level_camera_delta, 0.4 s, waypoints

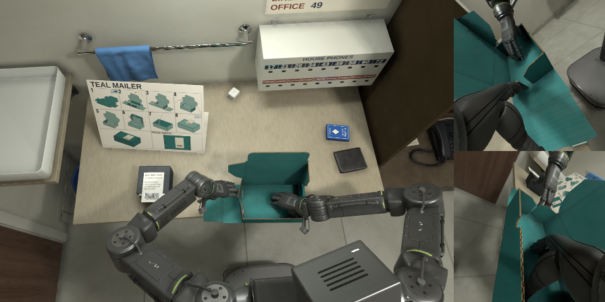R 209 1236 283, 3 100 -1, -85 3 53, 81, tips 13 -11 103, 18 89 104, 3 90 105, -11 90 102, -23 87 86. L -42 1210 316, -21 98 -5, -95 -22 -23, 81, tips 13 31 89, 17 -110 90, 3 -111 90, -10 -111 88, -26 -105 70. Base. Camera 2052, -1 92 39, 100 1 0

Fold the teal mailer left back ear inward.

R502508499497500496500t500500500i500500500m500498503r500500500l500502500 L560498471496468509500t500499500i500500500m500500500r499501500l500499499
